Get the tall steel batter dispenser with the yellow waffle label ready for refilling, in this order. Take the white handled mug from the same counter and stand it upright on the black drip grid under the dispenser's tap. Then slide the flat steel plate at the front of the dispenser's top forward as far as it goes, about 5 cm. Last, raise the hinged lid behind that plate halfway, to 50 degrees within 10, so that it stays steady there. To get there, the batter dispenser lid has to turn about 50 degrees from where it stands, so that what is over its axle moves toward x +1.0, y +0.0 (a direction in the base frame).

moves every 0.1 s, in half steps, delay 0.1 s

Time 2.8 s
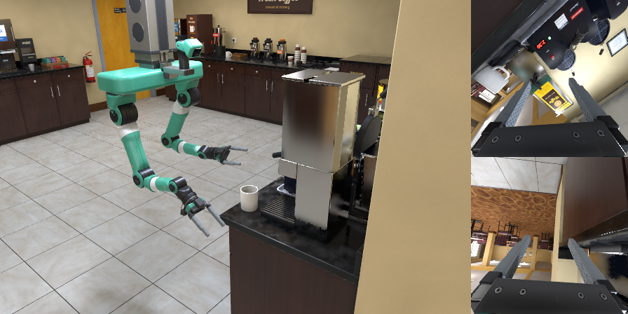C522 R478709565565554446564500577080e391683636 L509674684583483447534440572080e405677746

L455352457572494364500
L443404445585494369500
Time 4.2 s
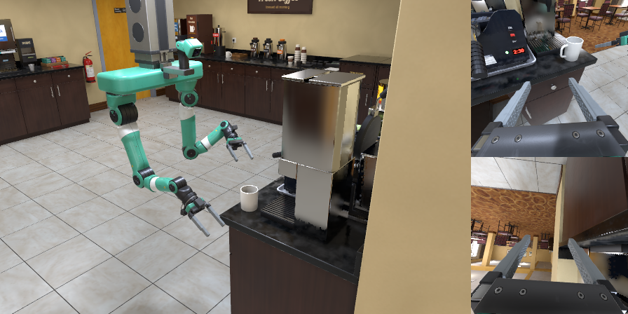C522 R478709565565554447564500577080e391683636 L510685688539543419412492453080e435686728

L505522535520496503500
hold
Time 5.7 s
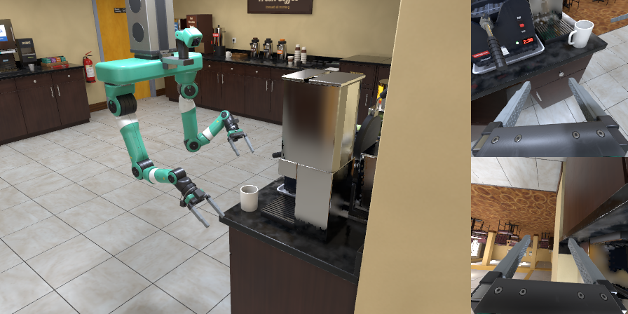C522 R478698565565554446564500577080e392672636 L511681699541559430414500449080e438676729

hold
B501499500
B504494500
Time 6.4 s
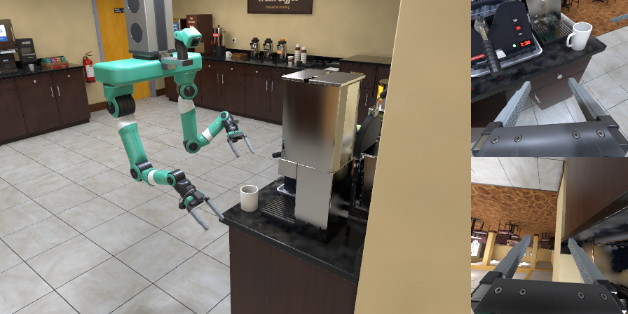C522 R478698558565554446564500577080e391672629 L511680692541559430414500449080e437676722

B531455500
B534450500
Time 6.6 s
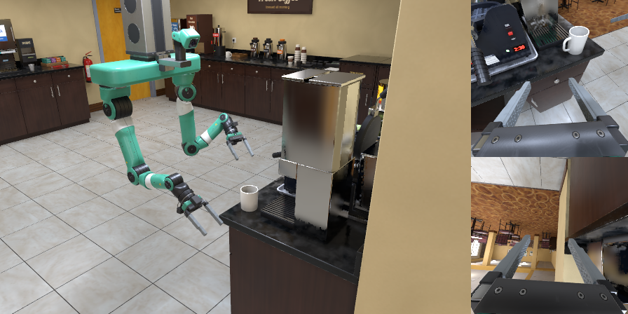C522 R477698551565554446564500577080e390672619 L510681685541559430414500449080e436676712

B537447500
B538445499
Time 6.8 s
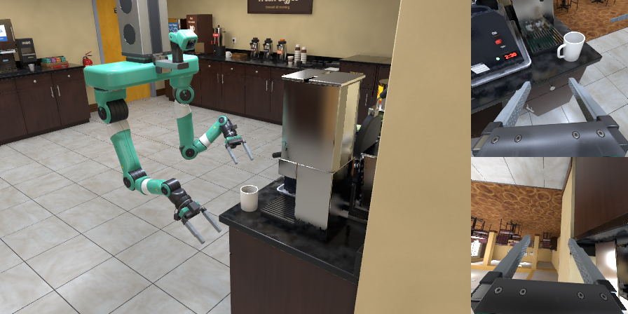C522 R476698535565554446564500577080e389672606 L509681669541559430414500449080e435676699

B537445499
B536447500
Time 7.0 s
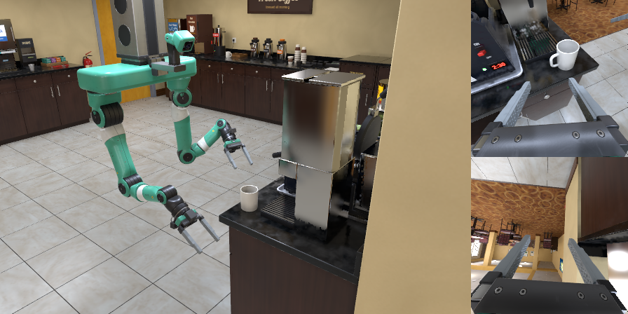C522 R475698524565554446564500577080e388672592 L508681658541559430414500449080e434676684

B534451500
B531455500
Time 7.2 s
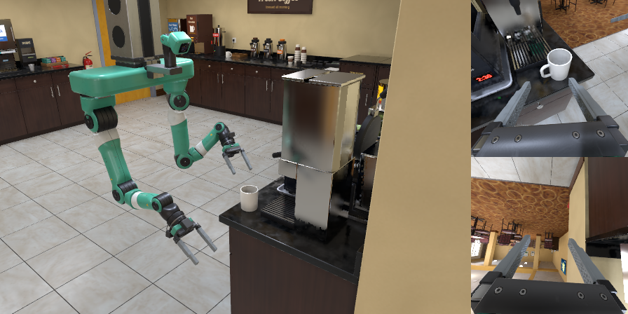C522 R473698509565554446564500577080e386672578 L506681643541559430414500449080e433676670

B527461500
B523468500
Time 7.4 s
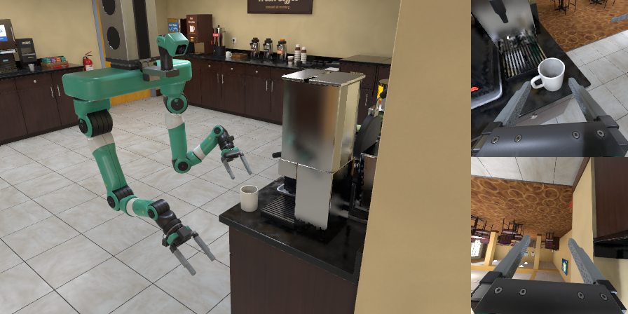C522 R472698494565554446564500577080e385672565 L505681628541559430414500449080e432676658

B517476500
B511485500
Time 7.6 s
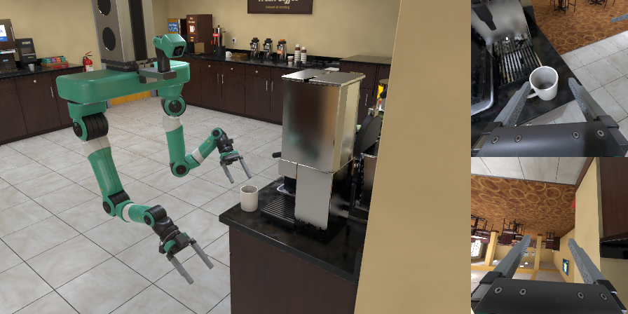C522 R471698486565554446564500577080e384672556 L504681621541559430414500449080e431676649

B504493500
hold
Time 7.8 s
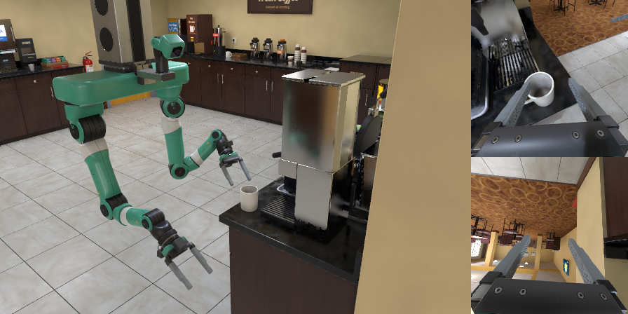C522 R471698480565554446564500577080e384672552 L504681614541559430414500449080e431676644

hold
hold
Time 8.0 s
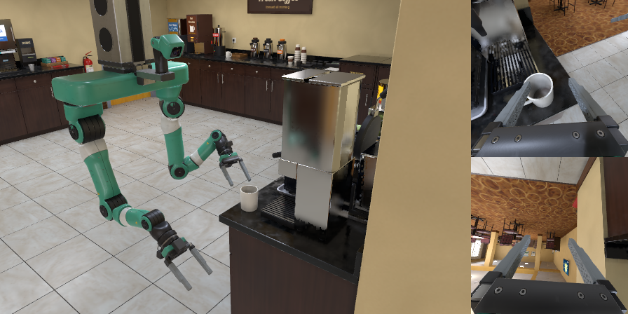C522 R471698479565554446564500577080e384672551 L504681614541559430414500449080e430676644

hold
L503516492505500504460
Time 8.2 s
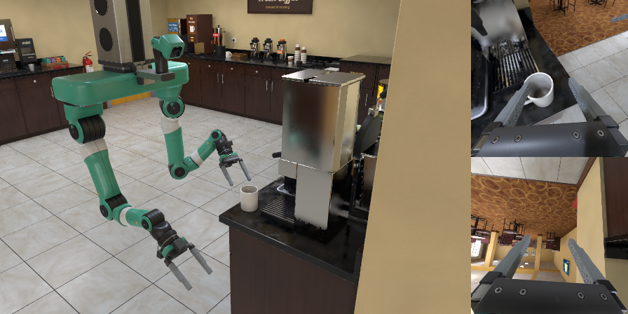C522 R471698480565554446564500577080e384672552 L504681614541559430414500449080e430676644

L507534486509500505460
L509548480513500506460
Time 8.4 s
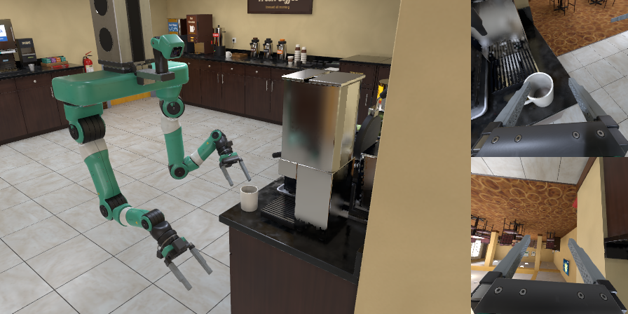C522 R471698480565554446564500577080e384672552 L504681614541560431414500449080e430676644

L512552479513498506460
L512548479511498506471
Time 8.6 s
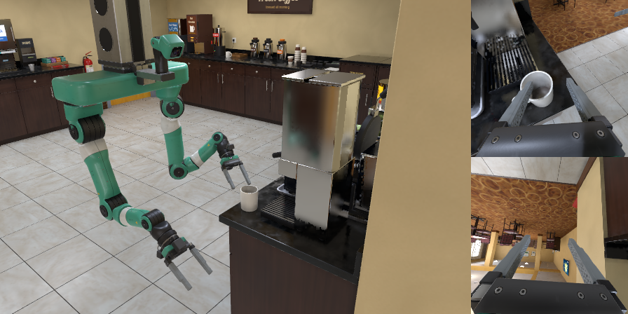C522 R471698480565554446564500577080e384672551 L505684612540562432414500449070e430676644

L511540480507500504500
L510534482505500504500
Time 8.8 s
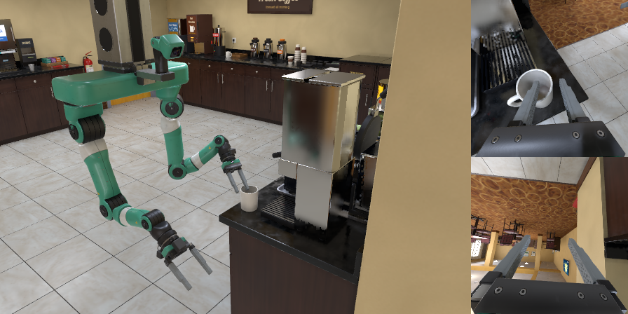C522 R470698480565554446564500577080e384672551 L506690610538566435414500449035e430676644

L510528484
L506520489
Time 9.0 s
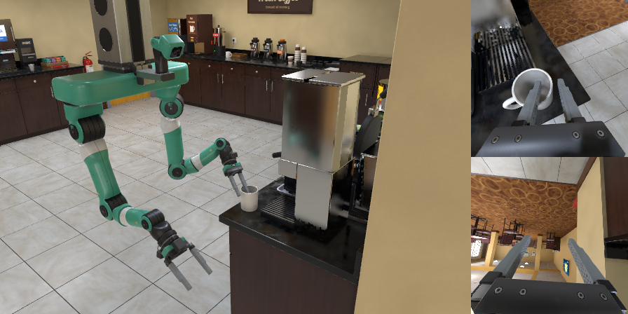C522 R470698480565554446564500577080e384672551 L507693609537567436414500449034e430676643

hold
hold
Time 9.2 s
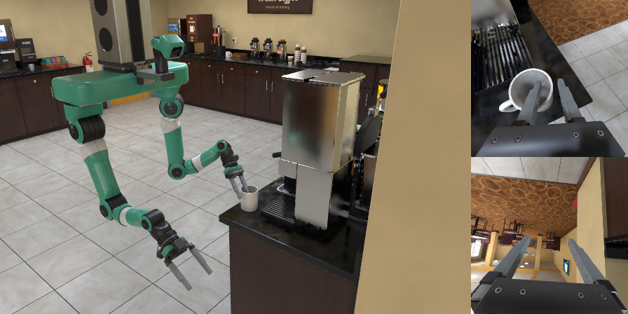C522 R470698480565554446564500577080e384672551 L508695607537568437414500449034e430676643

L500500500500500500466
hold
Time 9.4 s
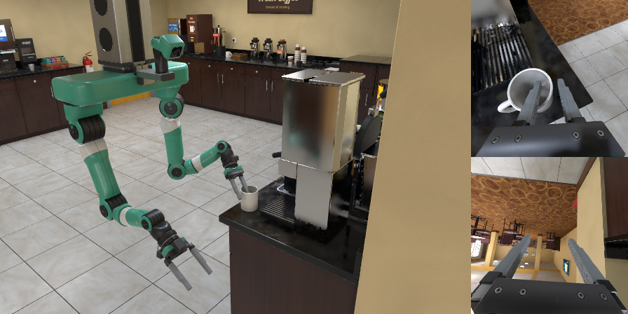C522 R470698480565554446564500577080e384672551 L508696607537568437414500449034e430676643

hold
hold
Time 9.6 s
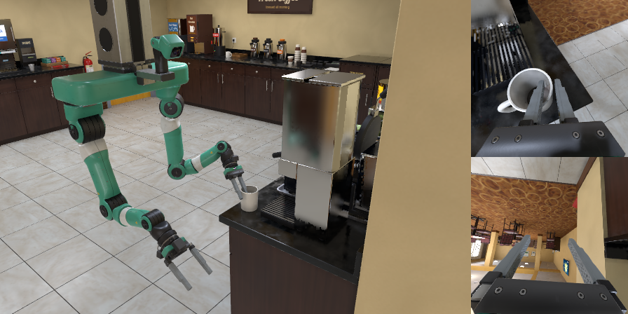C522 R470698480565554446564500577080e384672551 L508696607537568437414500449021e430676643

L498496499500500500500
L498478499
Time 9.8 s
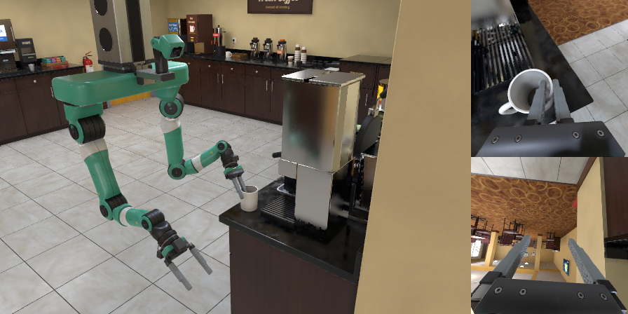C522 R471698480565554446564500577080e384672551 L508696607537568437414500449013e430676643

L500454500
L502434501
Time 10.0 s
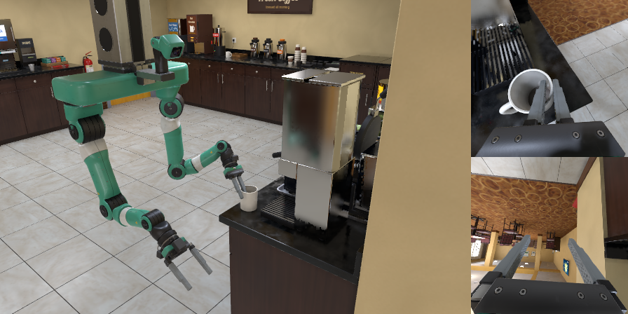C522 R470698480565554446564500577080e384672551 L507695607537569437414500449013e430676643

L502430501
L501448498
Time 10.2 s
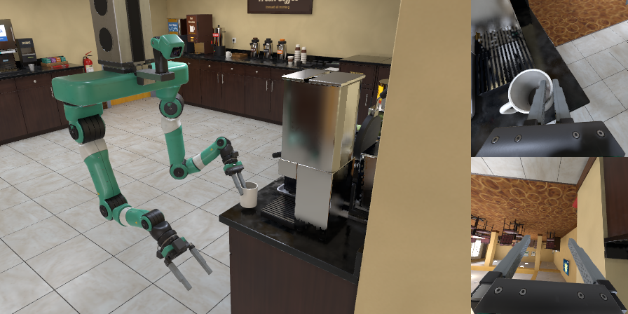C522 R470698480565554446564500577080e384672551 L508689607537568437414500449013e433676644

hold
hold
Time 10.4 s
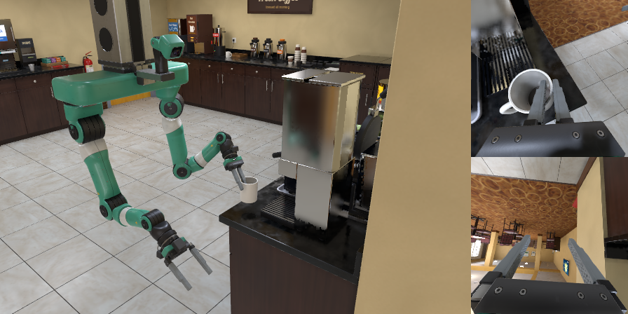C522 R471698480565554446564500577080e384672551 L508684607537569437414500449013e436675644

hold
hold
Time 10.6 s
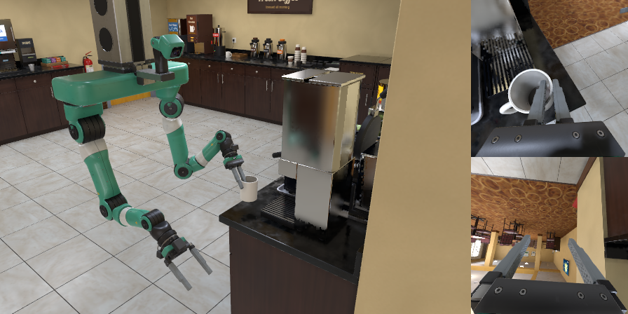C522 R470698480565554446564500577080e384672551 L508683607537568437414500449013e437675644

hold
L520498498
L542498493
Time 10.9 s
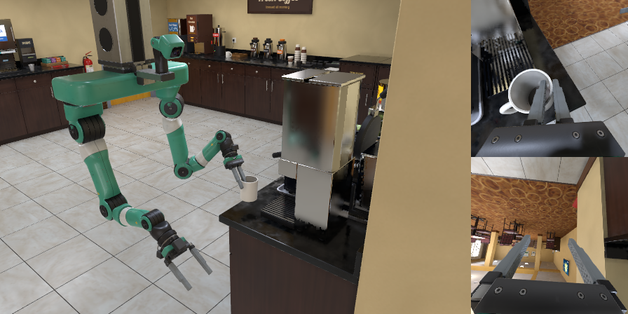C522 R470698480565554446564500577080e384672551 L508683607537568437414499449013e437675644

L570498486501500498500
L591500482
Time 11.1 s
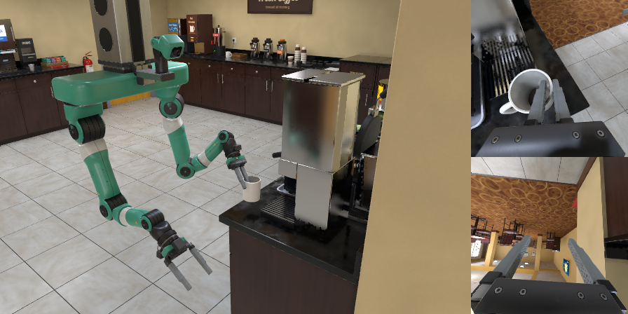C522 R470698480565554446564500577080e384672551 L511683606537568437414499449013e440675644

L604500481
L610498481
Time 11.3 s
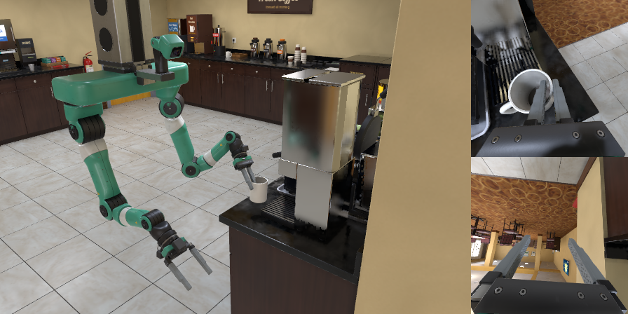C522 R470698480565554446564500577080e384672551 L520683604537568437414499449013e446674644

L606498481
L594500484
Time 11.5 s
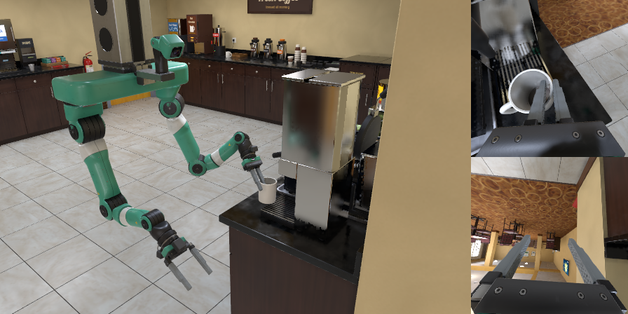C522 R470698480565554446564500577080e384672551 L528683603537568437414499450013e454671643

L570506488
L547512493
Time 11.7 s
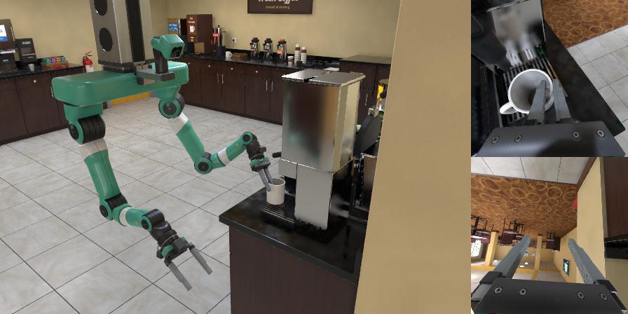C522 R470698480565554446564500577080e384672551 L539684601537568437414499449013e462668643

L525520496
L513524498501500498521
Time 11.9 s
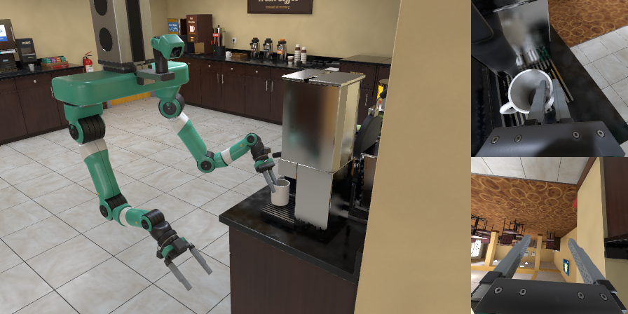C522 R470698480565554446564500577080e384672551 L542685600537568437414500449013e465667642

L504518499
hold
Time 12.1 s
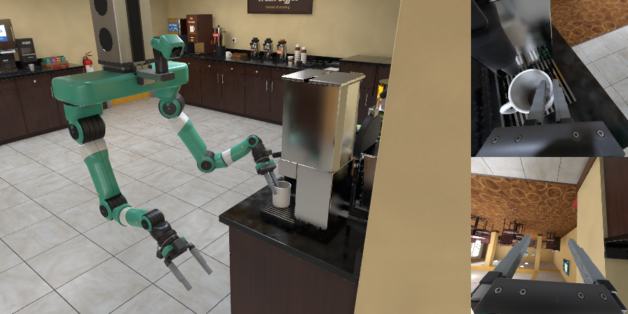C522 R470698480565554446564500577080e384672551 L543687600537568437414500449013e465667642

L500502500500498500500
hold
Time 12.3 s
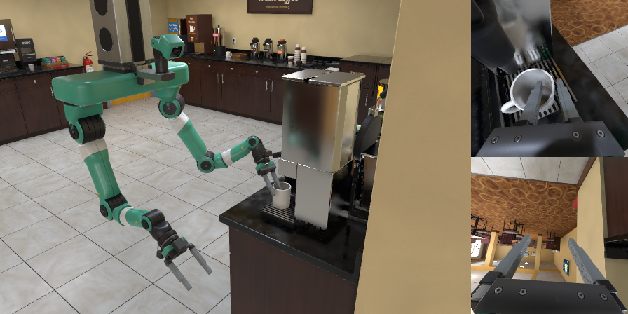C522 R471698480565554446564500577080e384672551 L543688600537568437414500449034e465667642

hold
hold
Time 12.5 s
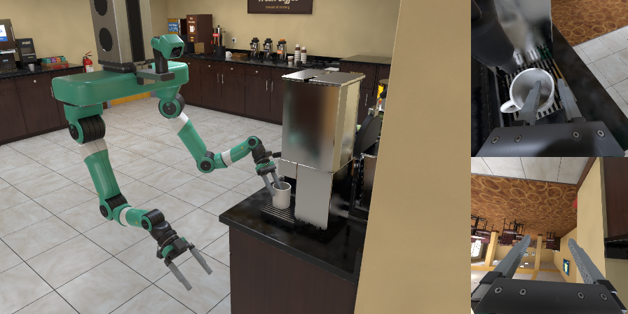C522 R470698480565554446564500577080e384672551 L543688600538568437414500449034e464667642

hold
L494482513496500499500
L484464528493500496500
L474444544486500491500
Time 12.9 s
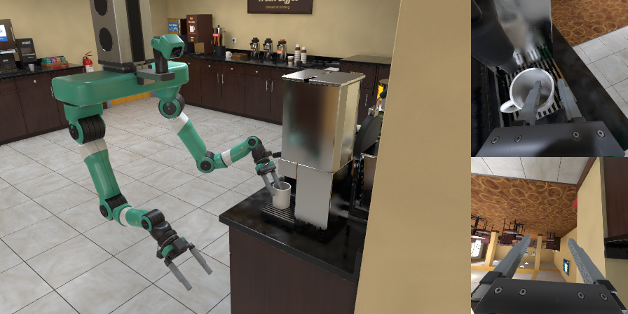C522 R470698480565554446564500577080e384672551 L543687601538568437414500449034e464667642

L465434552480500489500
L458432555474498485500
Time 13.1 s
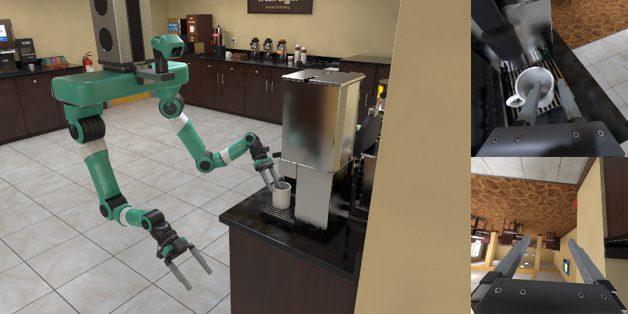C522 R471698480565554446564500577080e384672551 L541683604540565435414500448034e463668644

L456434555467496480500
L456428548463496479500
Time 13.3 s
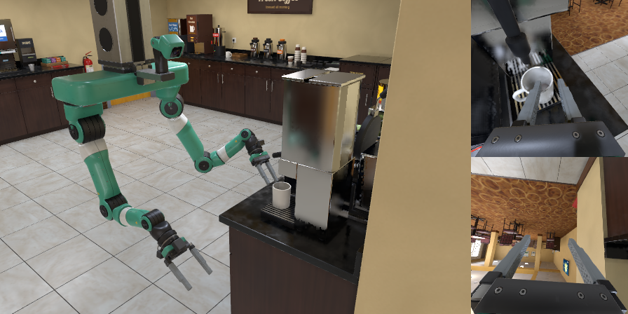C522 R471698480565554446564500577080e384672551 L537676609543558430415500448034e459669647

L465416541464496477540
L480394529470496481540
